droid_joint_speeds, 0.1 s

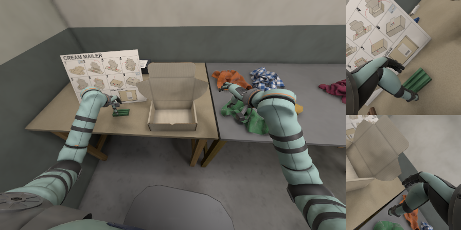R joints 36 31 -11 119 56 -84 33, 554 -140 187, 40 15 -90, 78 47 42, 68, tips 13 -1 104, 18 79 106, 3 80 105. L joints 22 36 9 102 54 -99 50, 527 413 53, 0 0 -100, -96 -26 0, 68, tips 13 1 105, 18 -80 105, 3 -80 105. Torso joints 218. Base. Head 10 44. Camera 154 15 552, 59 12 -80, 17 -98 -3

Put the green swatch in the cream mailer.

[0.00, 0.00, 0.00, 0.00, 0.00, 0.00, 0.00, 0.16, 0.000, 0.000, 0.000, 0.000, 0.000, 0.000, 0.000, 0.000, 0.000, -0.02, -0.01, 0.03, -0.14, -0.13, 0.11, 0.04, 0.15, 0.000, 0.000, 0.000, 0.000, 0.000, 0.000, 0.000, 0.000, 0.000, 0.000, 0.000, 0.000, 0.00, 0.00, 0.00]
